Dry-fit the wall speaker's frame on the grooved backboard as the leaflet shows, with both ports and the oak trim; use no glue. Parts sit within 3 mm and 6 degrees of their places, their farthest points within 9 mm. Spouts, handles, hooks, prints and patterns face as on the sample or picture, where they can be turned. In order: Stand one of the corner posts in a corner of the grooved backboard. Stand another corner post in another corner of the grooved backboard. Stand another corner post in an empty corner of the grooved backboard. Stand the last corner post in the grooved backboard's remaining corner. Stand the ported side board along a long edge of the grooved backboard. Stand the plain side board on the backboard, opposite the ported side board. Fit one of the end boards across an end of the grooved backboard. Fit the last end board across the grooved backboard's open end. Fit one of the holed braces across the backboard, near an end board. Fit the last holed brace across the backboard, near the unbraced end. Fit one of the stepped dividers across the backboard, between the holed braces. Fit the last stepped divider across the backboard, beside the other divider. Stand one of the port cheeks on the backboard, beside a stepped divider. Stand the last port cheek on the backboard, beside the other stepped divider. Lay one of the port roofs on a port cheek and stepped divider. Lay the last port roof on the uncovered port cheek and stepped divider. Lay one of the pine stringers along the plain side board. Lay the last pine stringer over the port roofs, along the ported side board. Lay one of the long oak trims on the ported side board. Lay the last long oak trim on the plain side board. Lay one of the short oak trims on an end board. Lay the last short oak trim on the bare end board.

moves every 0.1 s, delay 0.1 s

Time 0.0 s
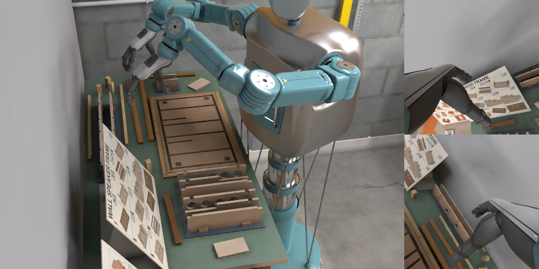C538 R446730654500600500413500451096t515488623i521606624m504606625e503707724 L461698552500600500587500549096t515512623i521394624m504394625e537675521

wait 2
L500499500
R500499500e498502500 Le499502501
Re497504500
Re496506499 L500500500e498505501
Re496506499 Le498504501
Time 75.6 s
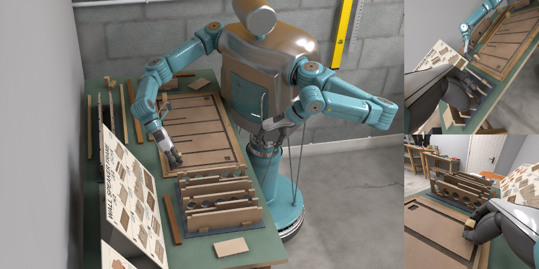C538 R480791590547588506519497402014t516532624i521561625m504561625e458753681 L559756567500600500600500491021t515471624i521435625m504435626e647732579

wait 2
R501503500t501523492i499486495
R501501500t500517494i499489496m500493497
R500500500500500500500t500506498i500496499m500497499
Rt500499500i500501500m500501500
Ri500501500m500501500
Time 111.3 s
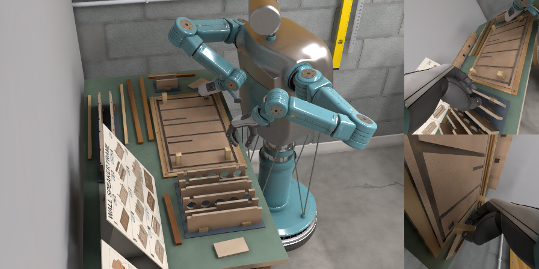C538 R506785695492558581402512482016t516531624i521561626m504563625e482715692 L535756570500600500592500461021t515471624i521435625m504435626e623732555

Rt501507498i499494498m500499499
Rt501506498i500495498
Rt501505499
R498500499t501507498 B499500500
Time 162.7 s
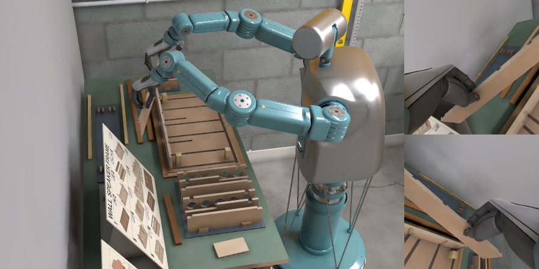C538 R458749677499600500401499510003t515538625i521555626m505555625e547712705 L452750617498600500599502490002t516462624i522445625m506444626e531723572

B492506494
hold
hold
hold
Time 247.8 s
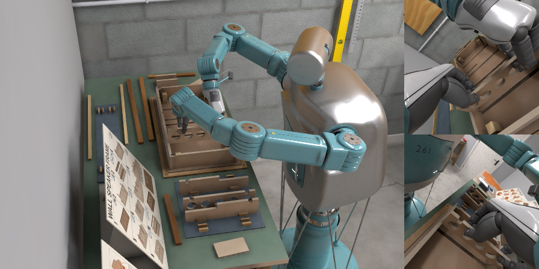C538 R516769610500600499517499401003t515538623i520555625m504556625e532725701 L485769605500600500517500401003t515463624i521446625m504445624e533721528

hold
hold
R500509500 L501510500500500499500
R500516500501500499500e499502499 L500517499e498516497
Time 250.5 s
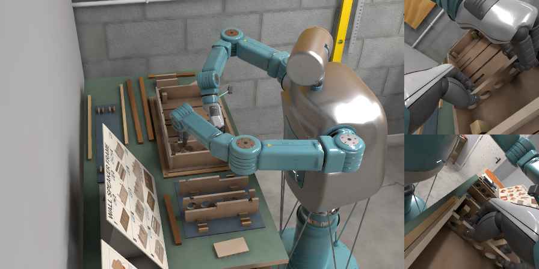C538 R516784610500600499517499401006t514536624i520556625m504557625e532730701 L485784605500600500518500402006t515465624i521444626m504444625e532734527

Rt500498500i500502500m500502500 Lt500501500i500498500m500498500
Rt500495500i500505500m500506500 Lt500505500i501493500m500494500
Ri501505500m500505500 Lt500506500
Rt501497500 Lt500503500
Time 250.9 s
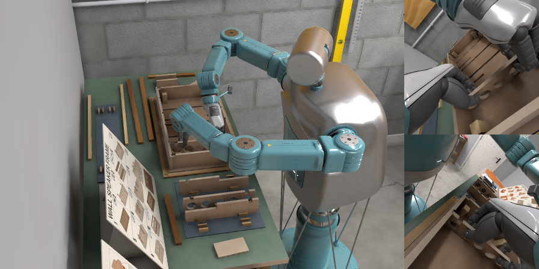C538 R516784610500600499517499401014t514532624i520560625m504561625e532730701 L485785605500600500518500402014t515468624i521439626m504439625e532734527

hold
hold
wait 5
L500491500
L502481497t500501500m500499500
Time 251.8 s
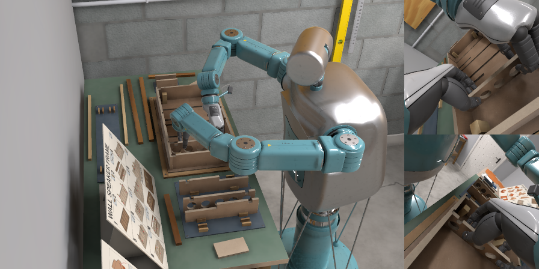C538 R516784610500600499517499401018t515530624i521563625m504563625e532730701 L485784605500600500518500402018t515470624i521436626m504437625e532733527

L509475487
L517478474e505483464
L525485462e509486451
L530494456e514491445
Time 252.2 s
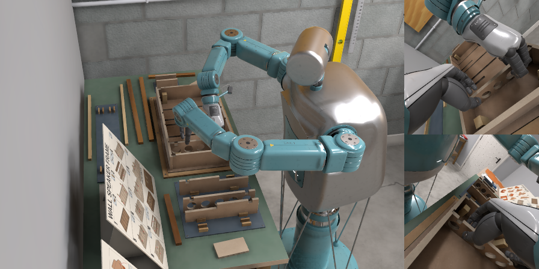C538 R516784610500600499517499401018t515530624i521563625m504563625e532731701 L489776600500600500518500402019t515471624i521436626m504436625e533728519

L533498453e519495444
R500499500 L533499452e523497446
R500491500 L533499452e526498450
R500482497t500499500i500501500m500501500 L532500453e530500452
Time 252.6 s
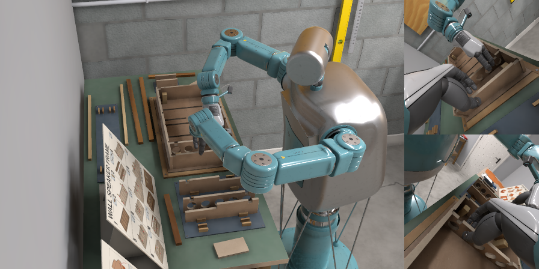C538 R516784610501600499517499401018t515530624i521563625m504563625e532730701 L503774579500600500518500402020t515471624i521436626m504436625e544725491

R497477485 L532499453e533501455
R494478470i500501500 L533499453e537502457
R491485457 L532499452e541504459
R489493449 L532499452e544504463
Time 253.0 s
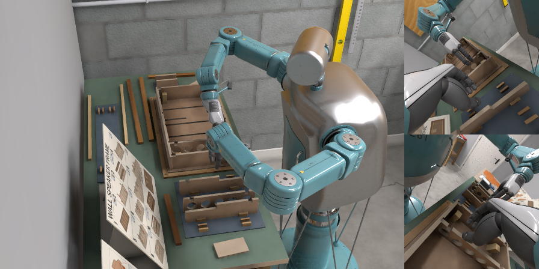C538 R514775602500600499517499401019t515530624i521564625m504564625e525725692 L517773560500600500518501402020t515471624i521436626m504436625e559726473

R489498446 L532500454e546505467
R489499445 L529501458e545507472
R489499445500500501500e480493447 L520508470e533507482
R489499446e485493447 L510514484
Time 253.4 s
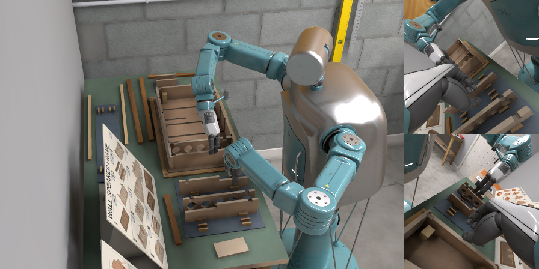C538 R510774580501600500517499401019t515530624i521564625m504564625e514723671 L529773542500600501518501402020t515471624i521436626m504436625e577729461

R488498446 L503511495
R488498446 L501505499
R489498445
R489499446
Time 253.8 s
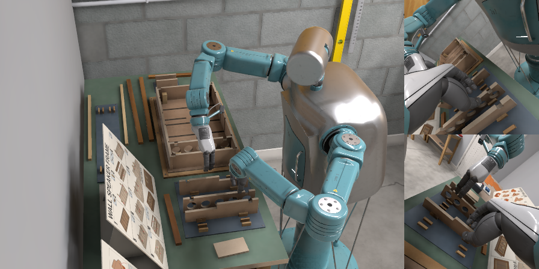C538 R505773557501600500517500401019t515530624i521564625m504564625e511723648 L531777539500600500518500402020t515471624i521436626m504436625e578730461

R489499447e505503444
R489501452500500501500e509503448
R492508467
R496514483
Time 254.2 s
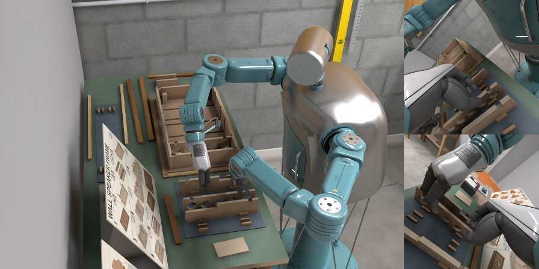C538 R501773538500600500517500401019t515530624i521564625m504564625e512724630 L531777539501600500518500402020t515471624i521436626m504436625e578729461

R497511495
hold
hold
hold
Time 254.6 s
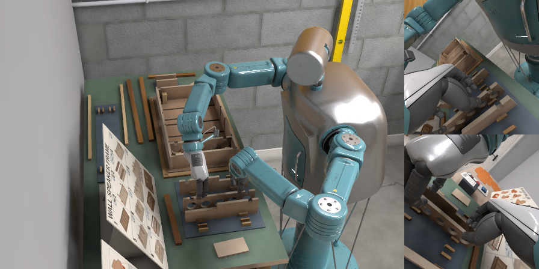C538 R500777534500600500517500401019t515530624i521564625m504564625e514727625 L531777539501600500518500402020t515471624i521436626m504436625e578729461

hold
hold
R500508500 L500507499
R500515500 L500515499500500501500
R500519500 L500519499
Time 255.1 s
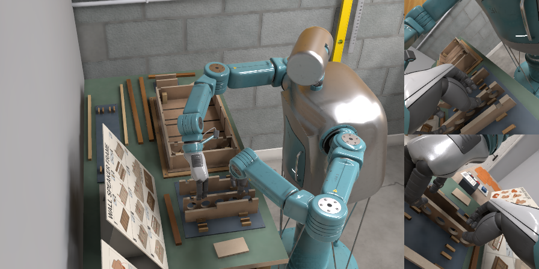C538 R500780534500600500517500401019t515530624i521564625m504564625e513729625 L531780539500600500518500402020t515471624i521436626m504436625e578731460

R500517500 L500517500
R501511500 L500510500
L500504500
hold
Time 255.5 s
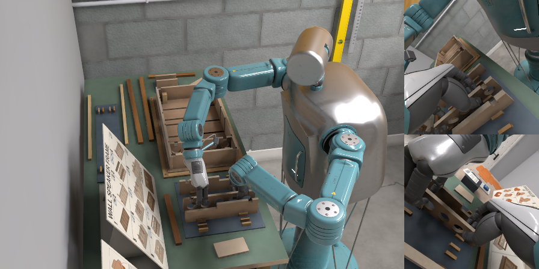C538 R500785534500600500517500401019t515530624i521564625m504564625e513731625 L531785539500600500518500402020t515471624i521436626m504436625e578733460

Rt500501501i500498500m500497500 Lt500497500i500504499m500502500
Rt500504501i500495500m500495500 Lt500495500i500507499m500504500
Rm500495500 Li500506500
Rt500506500i500495500m500495500 Lt500496500i500504500m500504500
Rt500506500i500495500m500495500 Lt500496500i500505500m500504500
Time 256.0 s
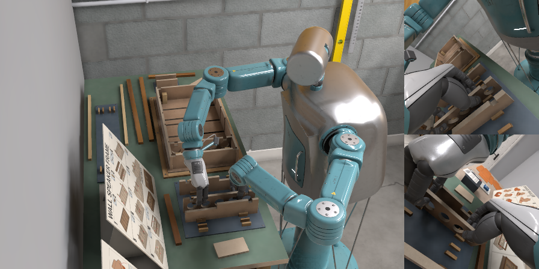C538 R500785534500600500517500401011t515533625i521560625m504559625e513731625 L531785539500600500518500402010t515466624i521442626m504440625e578733460

Rt500506500i500495500m500495500 Lt500496500i500501500m500504500
Rt500502499i500499499m500499499 Lt500501500m500504500
Rt501514494i499492496m501495497 Lt501495498i499506498m500501499
Rt503527488i499484493m501491495 Lt502481493i499515494m500505497
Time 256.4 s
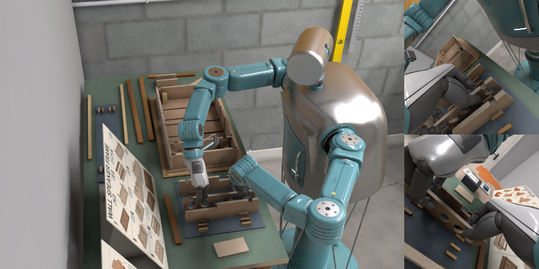C538 R500784534500600500517500401006t515536625i521557625m504557626e513731625 L531784539500600500518500402007t515465624i521443626m504443625e578733460

Rt504534482i499478489m501487493 Lt504469486i498522490m500509495
Rt504533483 Lt504466483i498523488m500510495
Rm500488494
hold
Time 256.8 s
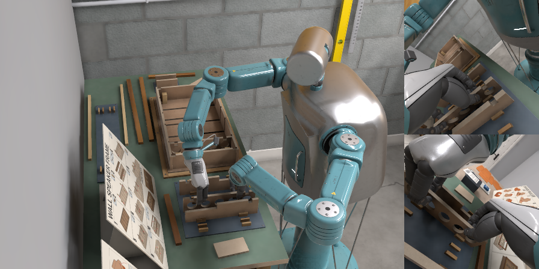C538 R500785534500600500517500401003t515538624i519556625m505556625e513731626 L531785539500600500518500402003t515463624i522445625m503444624e578733460

hold
R499492500 L500492500
R499483500 L500483500
R500471500e501482499 L501471500
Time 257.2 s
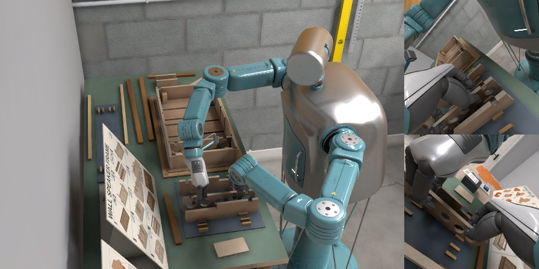C538 R500781534500600500517500401003t514538624i519556624m504556625e513730626 L531781539500600500518500402003t515462624i522445625m503444624e578732460

R500462500e502477498 L501462500
R500457500e503476497 L501457500
R499458500e504479497 L501458500
R499466500 L500467500
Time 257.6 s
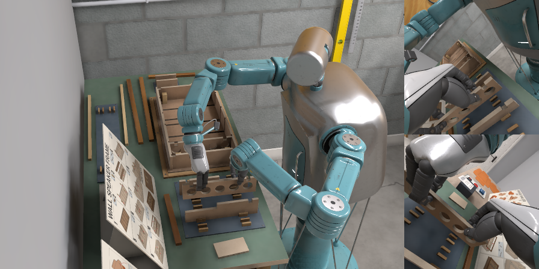C538 R500765534500600500517500401003t514538624i519556624m504556625e514721625 L531765539499600500518500402003t515462624i522445625m503444624e578726461

R499477500 L500477500
R500488500 L500488500
R500496500
hold
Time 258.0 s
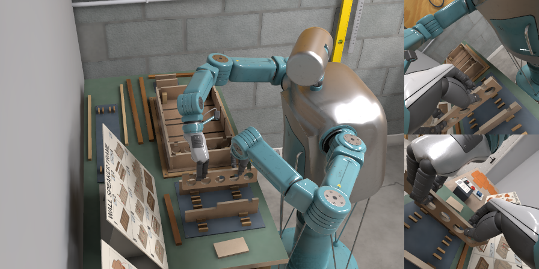C538 R500759534500600500517500401003t514538624i519556624m504556625e515718625 L531759539500600500518500402003t515462624i522445625m503444624e578724461

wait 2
B499497500
B498489499
B496477499
L500500503500500500500 B493464499
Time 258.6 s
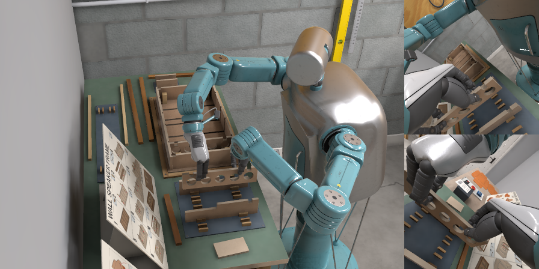C538 R500759537500600500517500401003t514538624i519556624m504556625e515718630 L531759541500600501518501402003t515462624i522445625m503444624e578724466

B491454499
L501499502 B489447498
B488441498
B487438498
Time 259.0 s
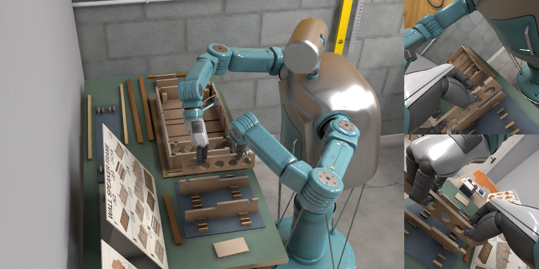C538 R500759559500600500516500401003t514538624i519556624m504556625e516718653 L531759563500600501517501401003t515462624i522445625m503444624e577724489

B488438498
B488440498
R499500499 B489444498
B490451498
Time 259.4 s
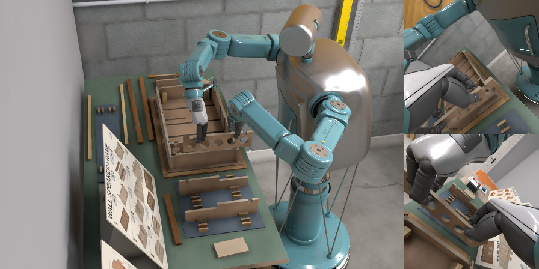C538 R500759584500600500516500401003t514538624i519556624m504556625e516718674 L531759588500600501517501401003t515462624i522445625m503444624e577724510

B492461499
B494472499
B497483500
hold
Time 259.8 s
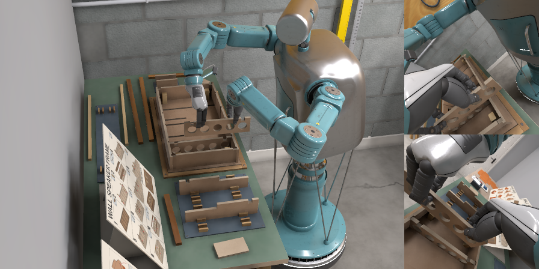C538 R500759604500600500515500401003t514538624i519556624m504556625e517718695 L531759608500600500516500401003t515462624i522445625m503444624e577724530

hold
hold
hold
hold
